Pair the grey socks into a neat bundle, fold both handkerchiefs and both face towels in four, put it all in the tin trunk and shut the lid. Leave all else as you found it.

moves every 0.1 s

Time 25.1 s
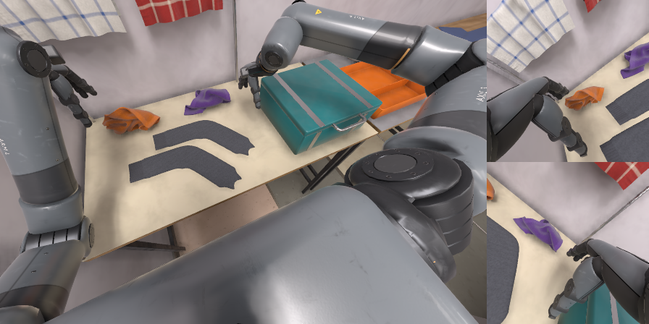C560 R508597375500600500459500591096t517487622i529606624m506607625r482607621e600543316 L403573333500600499541500409096t517513622i529394623m506393625r482393621e407596257 E475560

hold
E490494
E465478
E431457
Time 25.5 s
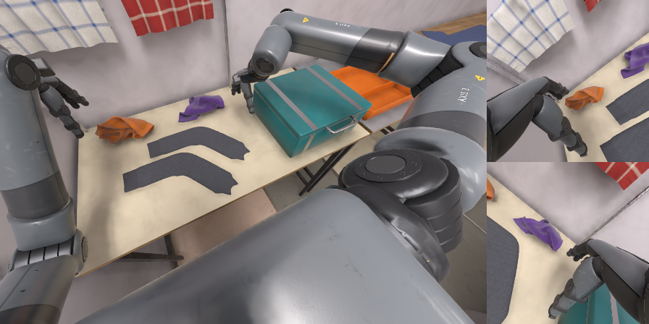C558 R497598374500600500452500588096t517487622i529606624m506607625r482607621e593544323 L395574325500600499548500412096t517513622i529394623m506393625r482393621e405596249 E471558

E401438
E384427
E385428
E404440
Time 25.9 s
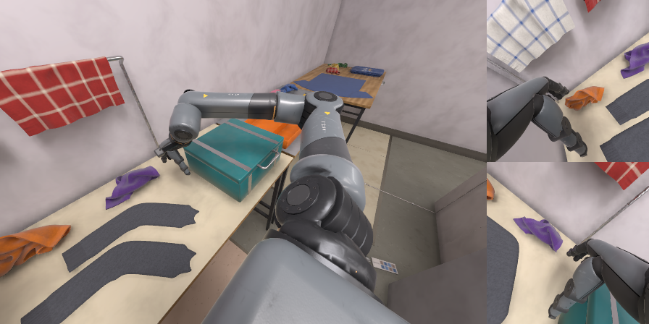C541 R434603353500600500417500556096t517487622i529606624m506607625r482607621e543549351 L365579263500600499583500444096t517513622i529394623m506393625r482393621e409602200 E444541

E438462
hold
hold
hold
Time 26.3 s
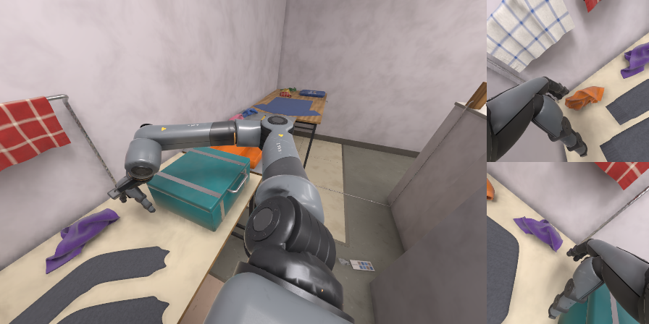C535 R415605340500600500409500542096t517487622i529606624m506607625r482607621e523551356 L362581241500600500591500458096t517513622i529394623m506393625r482393621e415604185 E435535

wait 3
E501500
E514500
E539500
E572500
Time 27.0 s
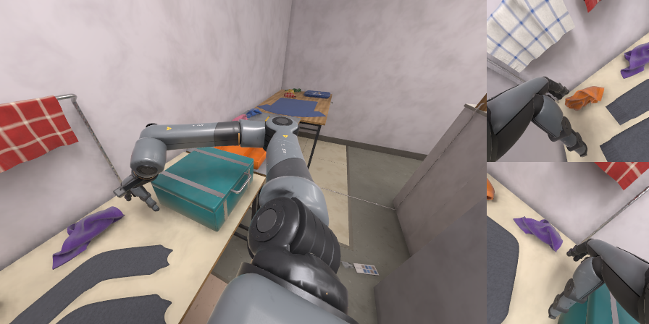C535 R421605345500600500412500547096t517487622i529606624m506607625r482607621e530551354 L363581248500600500588500453096t517513622i529394623m506393625r482393621e413604190 E438535

E604500
E629500
E644500
E646500
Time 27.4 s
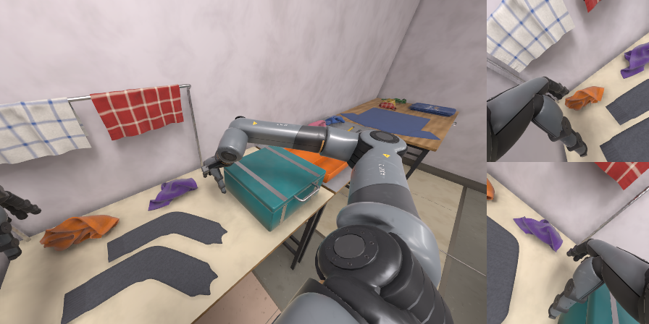C535 R486605369500600500445500583096t517487622i529606624m506607625r482607621e585551326 L388581311500600499555500417096t517513622i529394623m506393625r482393621e404604237 E466535

E634500
E611500
E579500
hold
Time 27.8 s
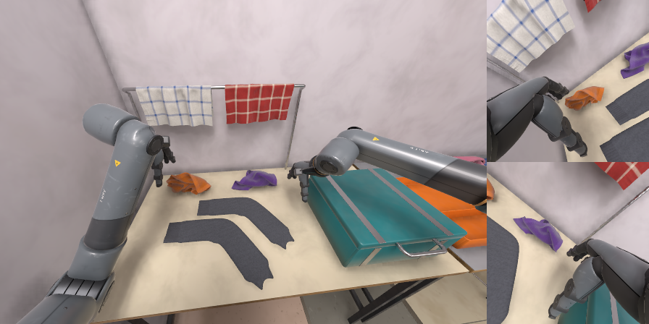C535 R556605359500600500493500600096t517487622i529606624m506607625r482607621e622551272 L443581356500600500507500400096t517513622i529394623m506393625r482393621e420604284 E496535

hold
hold
hold
hold
hold
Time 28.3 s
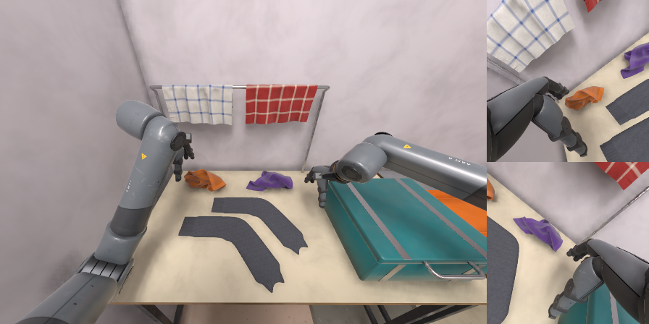C535 R565605354500600500500500600096t517487622i529606624m506607625r482607621e625551263 L452581360500600500500500400096t517513622i529394623m506393625r482393621e424604289 E500535

hold
E505500
E523503
E553509
E588515
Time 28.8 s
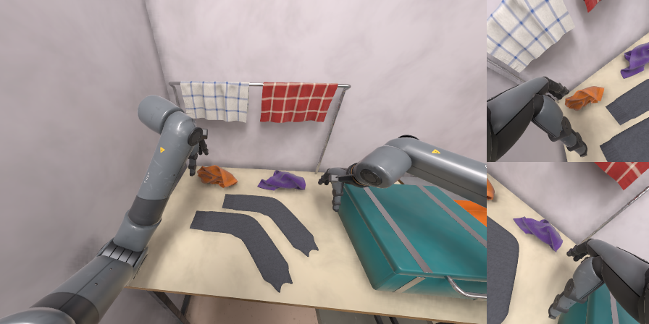C536 R580604345500600500513500599096t517487622i529606624m506607625r482607621e628551247 L469581366500600500487500401096t517513622i529394623m506393625r482393621e432603298 E507536

E617520
E636522
E641523
E634522
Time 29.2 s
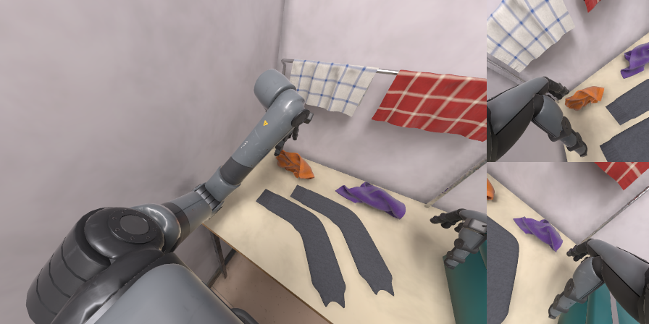C542 R630603285500600500564500577096t517487622i529606624m506607625r482607621e618549177 L547579362499600500436500423096t517513622i529394623m506393625r482393621e480601325 E540542

E613519
E581514
hold
hold
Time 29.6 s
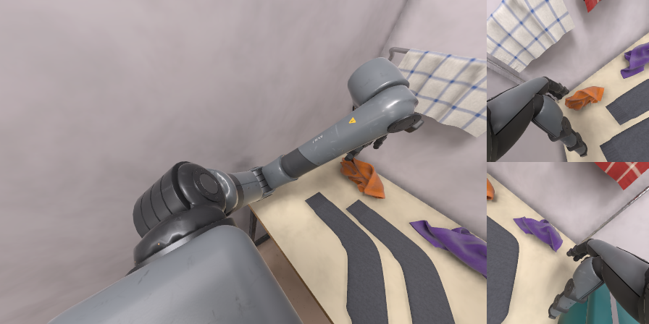C545 R641601240500600500586500551096t517487622i529606624m506607625r482607621e593548142 L589578340499600500414500449096t517513622i529394623m506393625r482393621e513600328 E559545

hold
hold
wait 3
E496500
E478500
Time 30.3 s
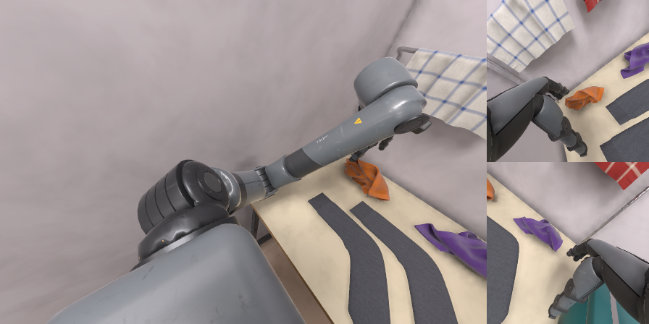C545 R641601238500600500587500550096t517487622i529606624m506607625r482607621e592548141 L590578339499600500413500450096t517513622i529394623m506393625r482393621e514600327 E560545

E449500
E415500
E384500
E362500
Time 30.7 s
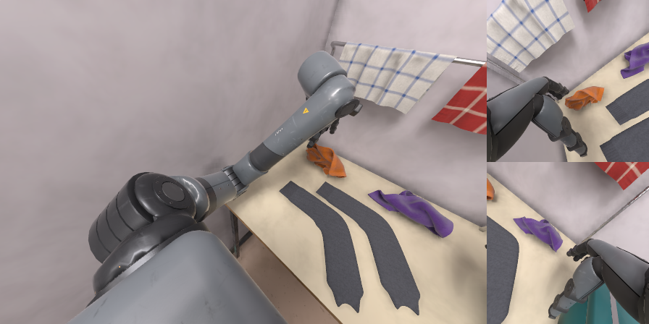C545 R633601279500600500568500573096t517487622i529606624m506607625r482607621e614548172 L554578360499600500432500427096t517513622i529394623m506393625r482393621e485600327 E543545

E351500
E351500
E363500
E386500
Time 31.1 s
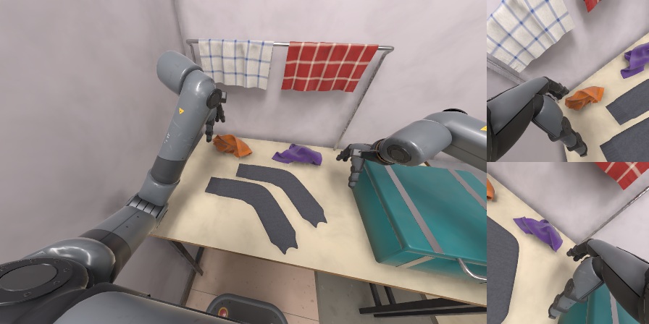C545 R579601348500600500512500599096t517487622i529606624m506607625r482607621e628548250 L468578367500600500488500401096t517513622i529394623m506393625r482393621e432600299 E507545

E418500
E453500
hold
hold
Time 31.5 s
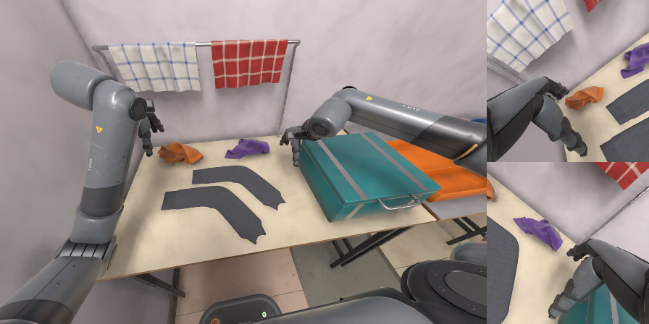C545 R544601365500600500484500599096t517487622i529606624m506607625r482607621e617548284 L431578352500600499516500401096t517513622i529394623m506393625r482393621e416600277 E491545

hold
hold
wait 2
R500499500 L500499500
R500495500e500496500 L500495500e500496500
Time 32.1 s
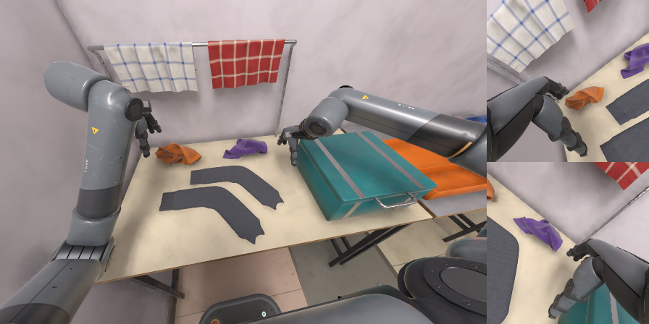C545 R543601365500600500483500599096t517487622i529606624m506607625r482607621e617548285 L430578351500600499517499401096t517513622i529394623m506393625r482393621e415600277 E490545

R500489500e500489500 L500489500e500489500
R500483499e500482500 L500483499e500483499
R500478499e500479500 L500478499e500479500
R500473500e500477500 L500473499e500475503
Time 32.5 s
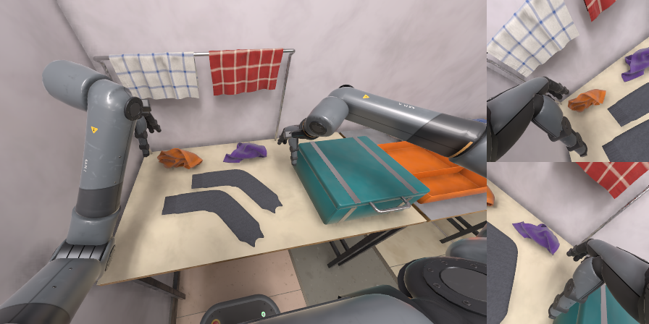C545 R543601365500600500483500599096t517487622i529606624m506607625r482607621e617548285 L430577351500600500517500401096t517513622i529394623m506393625r482393621e415600277 E490545

R500474500e500477500 L500474500e500476503
R500477500e500478500 L500477500e500478501
R500479500e500479500 L500479500e500479500
R500479500e500479500 L500479500e500479500
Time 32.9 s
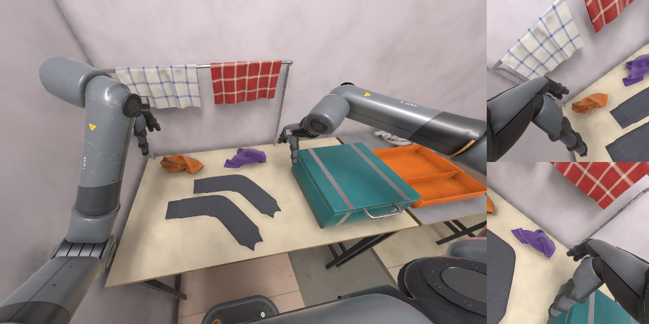C545 R543600365500600500483500599096t517487622i529606624m506607625r482607621e617548285 L430576351500600499517499401096t517513622i529394623m506393625r482393621e415600278 E490545

R500479500e500480500 L500480500e500480500
R500481500e500481500 L500481500e500481499
R500481499e500480500 L500480500e500480499
R500479499e500478500 L500479500e500479499
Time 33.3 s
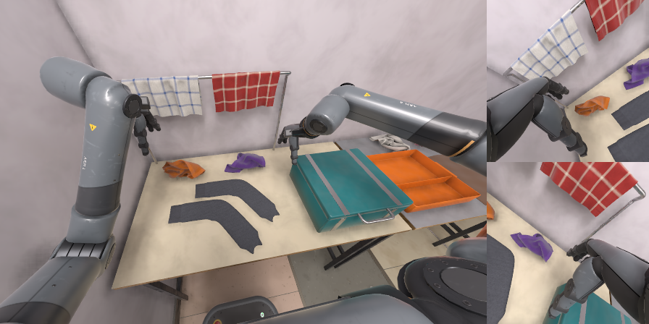C545 R543600365500600500483500599096t517487622i529606624m506607625r482607621e617549285 L430576352500600499517500401096t517513622i529394623m506393625r482393621e415600278 E490545

R500478500e500478500 L500478499e500479500
R500480500e500480500 L500480499e500480500
R500481500e500481500 L500481500e500481499
R500484500e500481500 L500485500e500482497
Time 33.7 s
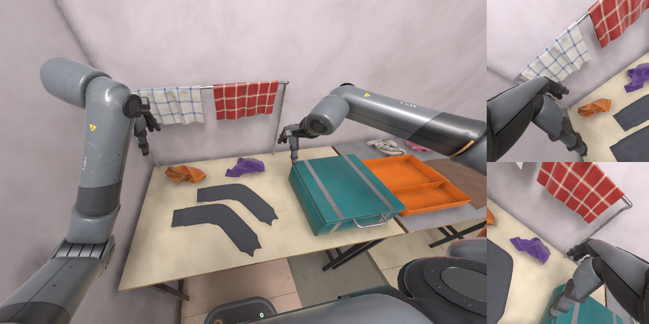C545 R543600365500600500483500599096t517487622i529606624m506607625r482607621e617549285 L430576352500600500517500401096t517513622i529394623m506393625r482393621e415600278 E490545

R500491500e500486500 L500491500e500488496
hold
hold
hold
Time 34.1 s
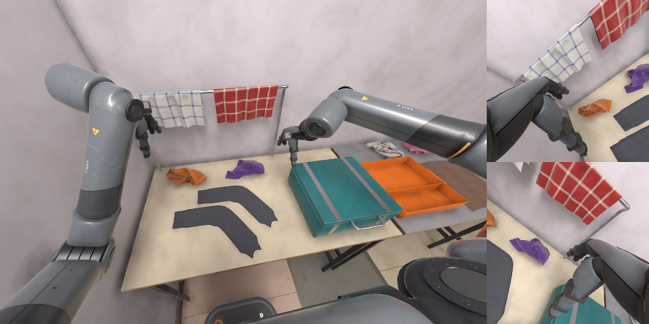C545 R543602365500600500483500599096t517487622i529606623m506607625r482607621e617548285 L430578352500600499517499401096t517513622i529394623m506393625r482393621e415600276 E490545

hold
hold
B497500500
B488500500
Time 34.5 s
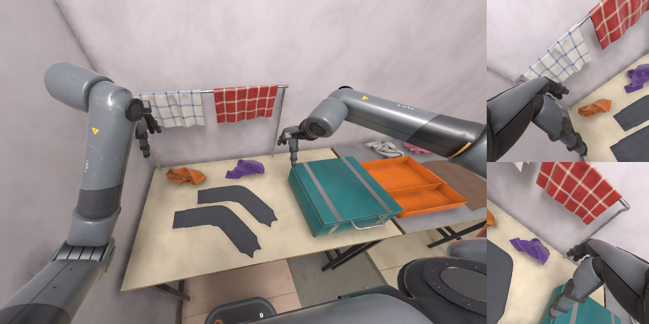C545 R543602365500600499483501599096t517487622i529606623m506607625r482607621e617548285 L430578351500600499517499401096t517513622i529394623m506393625r482393621e415600276 E490545

B473500500
B458500501
B448500502
R502494488 B444500502
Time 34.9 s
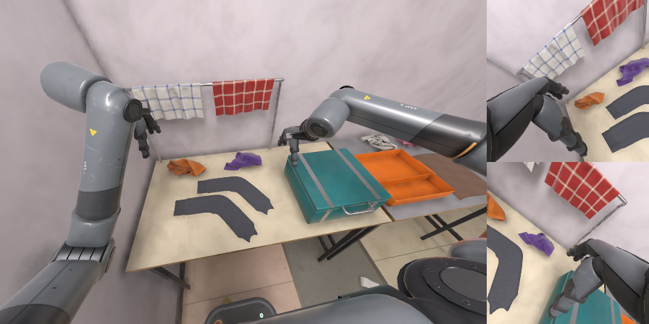C546 R543602363500600499483501598096t517487622i529606623m506607625r482607621e617547284 L431578349500600499517499401096t517513622i529394623m506393625r482393621e415600276 E490545

B447500502
L500500501 B454500502
B467500501
B483500501
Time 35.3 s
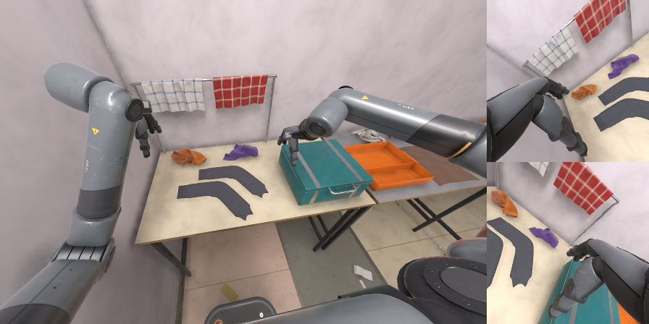C545 R543601365500600500483500599096t517487622i529606623m506607625r482607621e617548287 L430578352500600500517500401096t517513622i529394623m506393625r482393621e415600279 E490545

hold
hold
hold
hold
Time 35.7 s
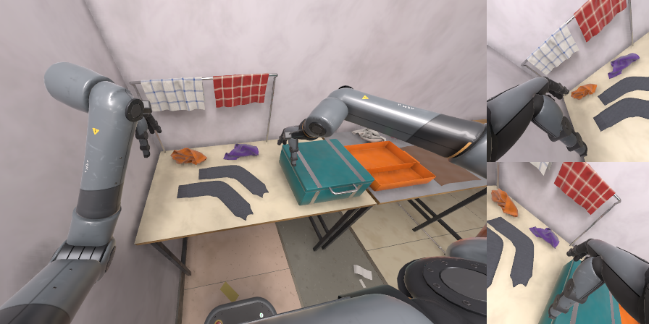C545 R543602365500600500483500599096t517487622i529606623m506607625r482607621e617548285 L431578351500600499517499401096t517513622i529394623m506393625r482393621e415600276 E490545

hold
hold
R497501499499500502500
R492502496497500505500
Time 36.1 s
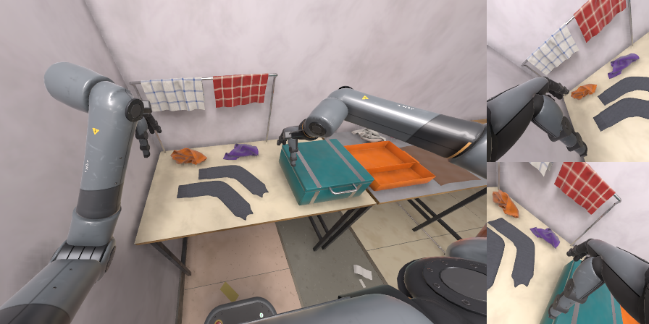C545 R542602365498600499483501599096t517487622i529606623m506607625r482607621e617548285 L431578351500600499517500401096t517513622i529394623m506393625r482393621e415600277 E490545

R487502494496501508500
R482502491494501511500
R478501489492502515500
R474499488490503518500
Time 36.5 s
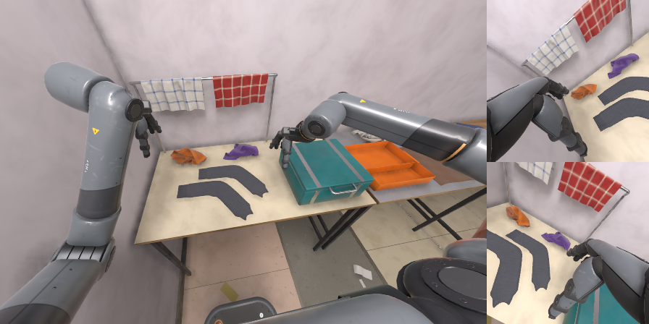C545 R533602360480597489484508598096t517487622i529606623m506607625r482607621e617550286 L431578351500600499517500401096t517513622i529394623m506393625r482393621e415600277 E490545

R470497487489504521500
R468494486487505524500
R467489487485506527500
R467484489483508529500e499511501
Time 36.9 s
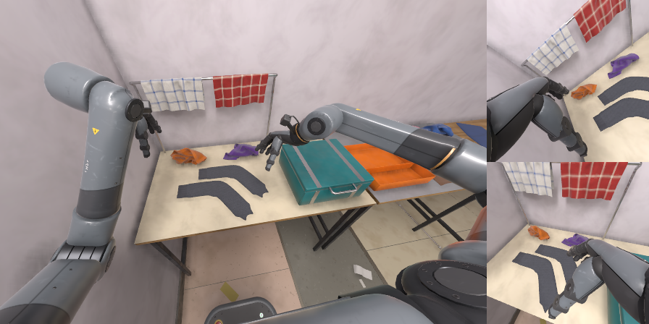C545 R518598354445579474487523596096t517487622i529606623m506607625r482607621e617556286 L431578351500600499517500401096t517513622i529394623m506393625r482393621e415600277 E490545

R469478493481510531500
R473473499479513533500
R479470506477515534500e499517498
R486468513474517536500e499517497
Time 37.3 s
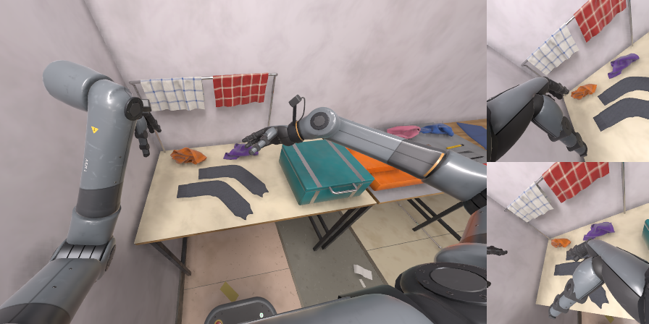C545 R506584355411534470488547587096t517487622i529606623m506607625r482607621e616562286 L430578351500600499517499401096t517513622i529394623m506393625r482393621e415600277 E490545

R495469521472519537500e499521495
R506472530470521537500e499525493
R517477538468523537500e499523492
R527485544464525539500e498524491
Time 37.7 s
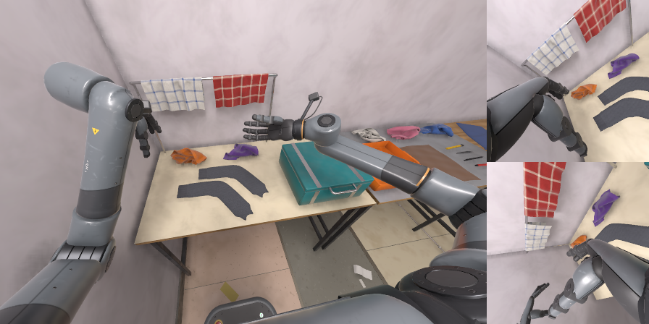C545 R509571370404473500479574564096t517487622i529606623m506607625r482607621e616571284 L431578351500600499517499401096t517513622i529394623m506393625r482393621e415600276 E490545

R534494547457528544500e497529488
R539504544448530551500
R538513533443529555500
R535520519445526554500
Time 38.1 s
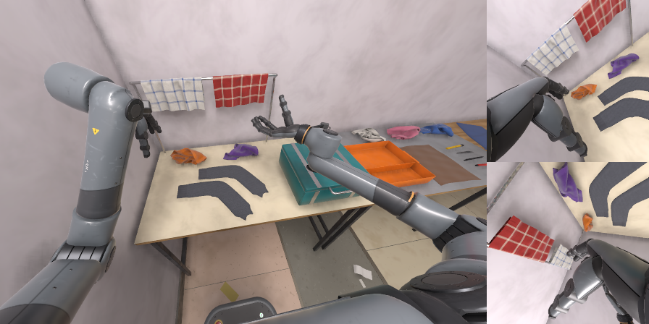C545 R525572387446443561443579524096t517487622i529606623m506607625r482607621e613584278 L430578351500600499517499401096t517513622i529394623m506393625r482393621e415600276 E490545

R532525507448524553500
R533529499450523553500e488534475
R539533493452523553500e489530472
R551533488455525553500e490526469
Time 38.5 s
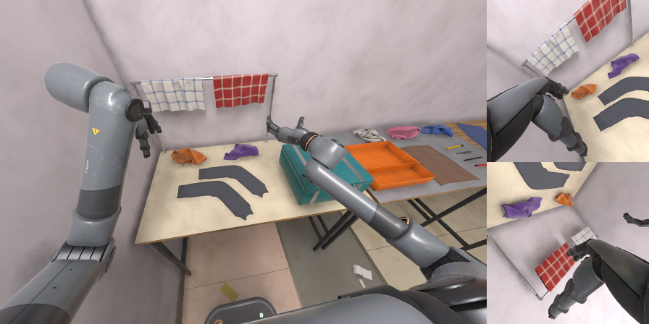C545 R545588389512499599402517512096t517487622i529606623m506607625r482607621e609598267 L431578351500600499517499401096t517513622i529394623m506393625r482393621e416600277 E490545

R564530484459527550500e492522466
R570523481466527543500e495516467
R569518477471526537500e496511469
R563516472475524533500e496508471
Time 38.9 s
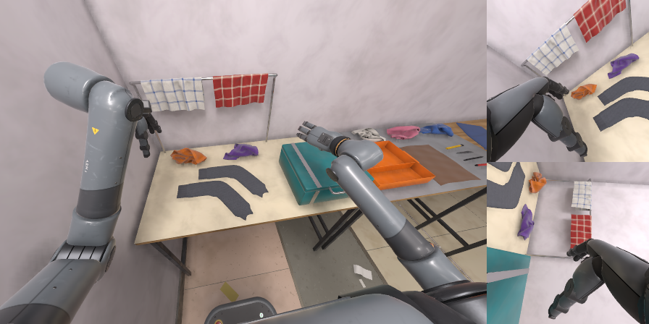C545 R574600379528558576418473551096t517487622i529606623m506607625r482607621e607605253 L430578351500600499517499401096t517513622i529394623m506393625r482393621e415600277 E490545

R556514468478522530500e496506471
R549512465480520527500e497504473
R542509464482519524500
R535507464484517522500
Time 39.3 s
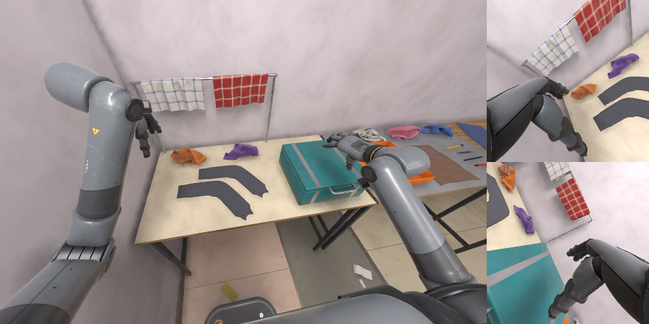C545 R594607363517586548451465580096t517487622i529606623m506607625r482607621e606607241 L430578351500600499517499401096t517513622i529394623m506393625r482393621e415600277 E490545

R530504466487515519500
R525503469489513516500
R520502472490511514500
R515501476491509512500
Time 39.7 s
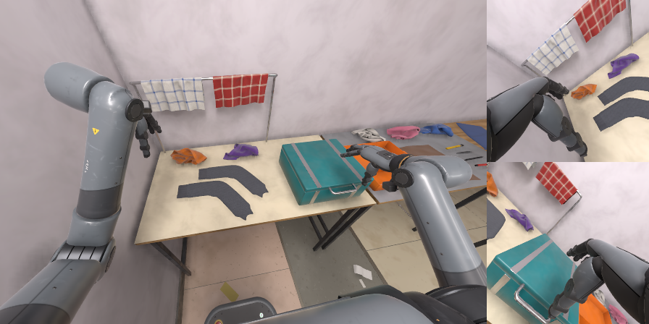C545 R603609350502595532474470592096t517487622i529606623m506607625r482607621e605607233 L431578351500600499517499401096t517513622i529394623m506393625r482393621e415600277 E490545

R512500480493507509500
R509500485495505506500
R505499491497504504500
R502499496
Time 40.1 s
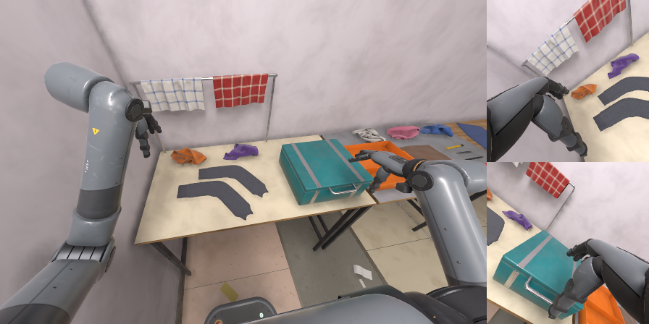C545 R606608344495596526484474595096t517487622i529606623m506607625r482607621e604606229 L431578351500600499517500401096t517513622i529394623m506393625r482393621e415600277 E490545

R501500499
hold
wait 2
R500503500t500501500i500499500r500497500
R500506500t500506502i500497501m500498500r501494500
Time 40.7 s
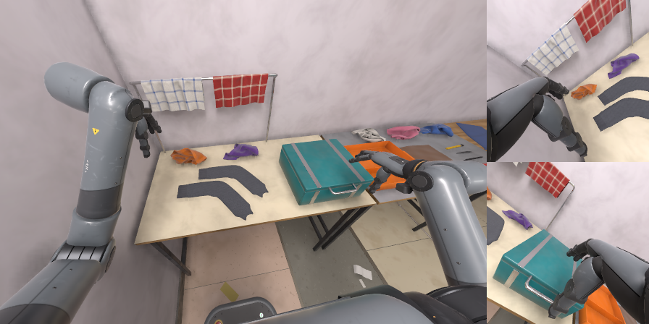C545 R606609344496597526484474595096t517488622i529605624m506607625r482605621e604606229 L431578351500600499517500401096t517513622i529394623m506393625r482393621e415600277 E490545

R500507500t500501501i500499501r500498500
R499507501t500505501i499494501m500495500r500495500
R499507501t500505501i499494501m500495500
R500507500i500497500m500495500r500495500
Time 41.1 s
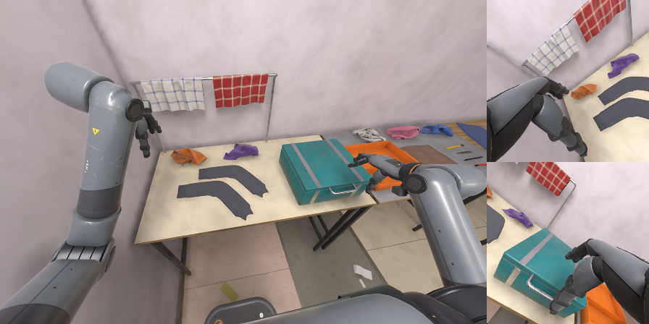C545 R606613344496597526484474595089t517494623i528596627m506602625r483599621e603607228 L430578351500600499517500401096t517513622i529394623m506393625r482393621e415600277 E490545

R500507500i500501498m500495500r500496500
R499507501t500504500i500500498m500495500r500495500
R499507501t500506500i500496498m500495500r500496500
R500507501t500506499i500498499m500495500r500495500
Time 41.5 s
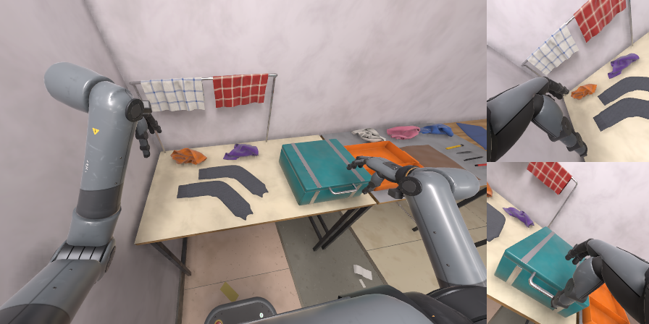C545 R606616344496597526484474595078t517500624i528593625m506595624r483594621e602608227 L431578351500600499517500401096t517513622i529394623m506393625r482393621e415600277 E490545

R500508500t499500499i500496500m500495500r500496500
R500507500t499502499i499494500m500495500r500495500
R500507500t500504500m500495500r500496500
R500507501i500495500m500495500r500495500
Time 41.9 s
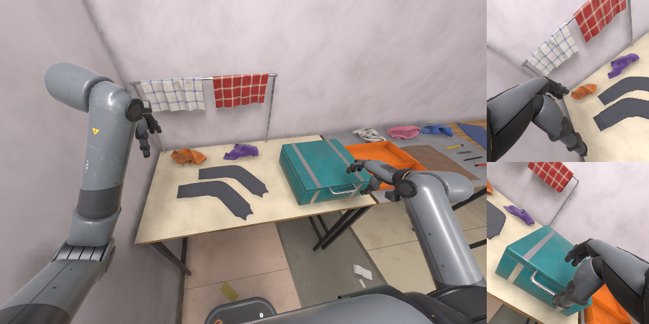C545 R606619344496597526484474595068t517504624i527587625m506589624r484588621e601609227 L431578351500600499517500401096t517513622i529394623m506393625r482393621e415600277 E490545

R499507501t500505500i500496500m500495500r500496500
R499507501t500504500i500495500m500495500r500495500
R500507500t500504500i500496500m500495500r500496500
R500507500t500504500i500495500m500495500r500495500
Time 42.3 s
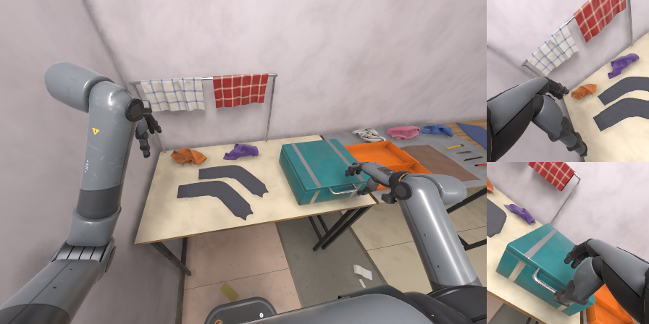C545 R606622345496597526484474595058t517508624i527582625m506583625r484582621e600609226 L431578351500600499517500401096t517513622i529394623m506393625r482393621e415600277 E490545

R500507501t500504500i500496500m500495500r500496500
R500507501t500504500i500495500m500495500r500495500
R499507500t500504500i500496500m500495500r500496500
R499507500t500504500i500495500m500495500r500495500
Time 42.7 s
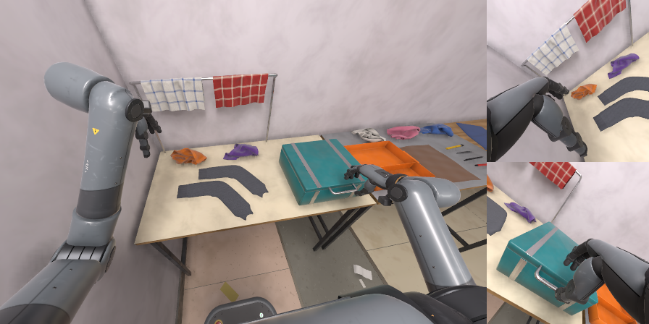C545 R606625345496597526484474595047t517513624i526576625m506576625r485577621e599610226 L431578351500600499517500401096t517513622i529394623m506393625r482393621e415600277 E490545

R500507501t500504500i500496500m500496500r500496500
R500507501t500507500i500495500m500495500r500495500
R500507500t500505500i500496500m500496500r500496500
R500507500t500506500i500495500m500495500r500495500
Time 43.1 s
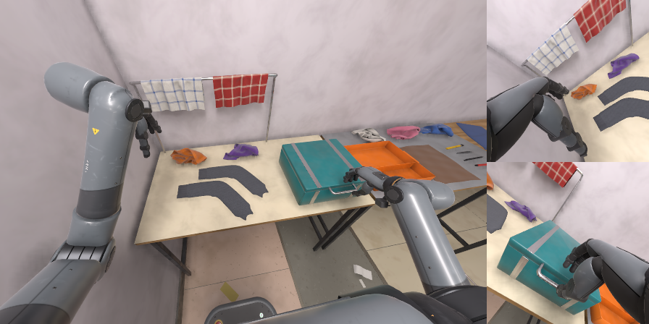C545 R606628345496597526484474595035t517519624i526571625m506571625r485571621e598610226 L431578351500600499517500401096t517513622i529394623m506393625r482393621e415600277 E490545

R499507501t500504500i500496500m500496500r500496500
R499507501t500505500
Rt500505500
Rt500504499i500497499m500499499r500499500
